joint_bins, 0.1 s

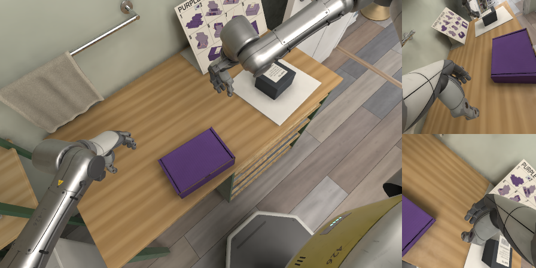R joints 94 61 -96 120 76 -66 83, 598 -159 1001, -34 0 -94, 94 -1 -34, 30, tips 15 27 134, 25 74 136, 6 73 136, -11 75 131. L joints 64 69 -64 110 90 -54 -8, 634 237 973, -5 8 -100, -49 87 9, 76, tips 11 -5 134, 25 -97 136, 6 -97 135, -11 -98 131. Torso joints 734. Base. Camera 246 156 1627, 40 -22 -89, -62 -78 -9

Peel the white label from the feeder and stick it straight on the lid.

128 128 128 127 130 128 126 74 128 128 128 128 128 128 128 128 128 128 128 128 128 128 128 128 128 128 128 186 128 128 128 128 128 128 128 128 128 128 128 128 128 128 128 128
